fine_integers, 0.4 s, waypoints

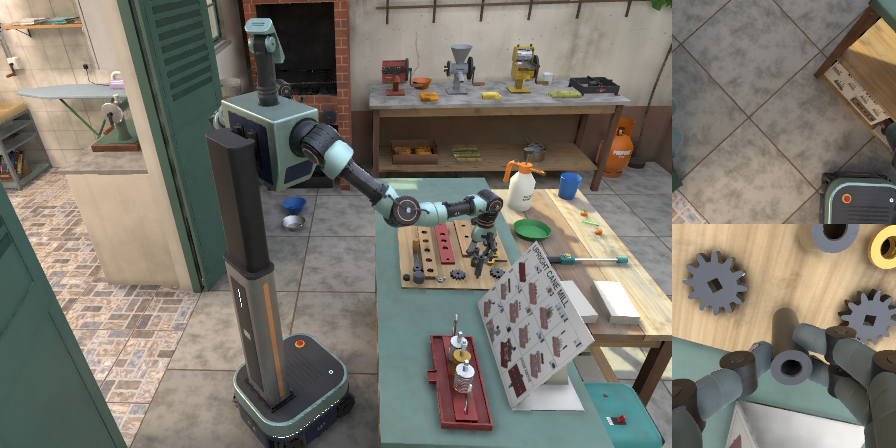R 505 -568 98, 1 0 -100, 91 -42 1, 11, tips 0 -13 144, 12 14 145, -12 17 146. L 543 488 310, 44 0 -90, 0 -100 0, 126, tips 0 75 145, 12 -74 147, -12 -74 147. Base. Camera -728 -1252 1100, 54 65 -53, 75 -66 -4
50500,-56821,9815,26409,16943,67,1146,0,-1343,14389,1152,1359,14530,-1152,1668,14613,54281,48831,30999,30592,3,7061,12610,0,7513,14545,1152,-7406,14654,-1151,-7406,14654,0,0,0

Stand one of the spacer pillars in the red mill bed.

48552,-59063,23491,24259,19688,215,0,0,1326,12783,1152,-644,13526,-1151,-925,13321,54188,48857,31027,30595,1,7086,12610,0,7514,14544,1152,-7408,14653,-1151,-7408,14653,4,2,2
